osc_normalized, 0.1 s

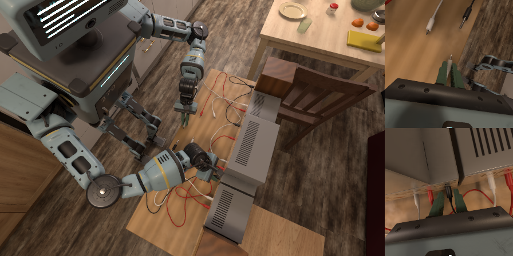R 658 -133 46, 49 0 -87, 1 -100 1, 24. L 400 64 15, 11 -49 -86, -98 -21 -1, 10. Base. Camera 641 -306 844, -21 39 -90, 90 43 -2

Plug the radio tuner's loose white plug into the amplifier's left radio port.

[-0.009, 0.000, 0.016, 0.000, 0.000, 0.000, 0.56, 0.002, -0.001, 0.019, 0.000, 0.000, 0.000, 1.00, 0.000, 0.000, 0.000]
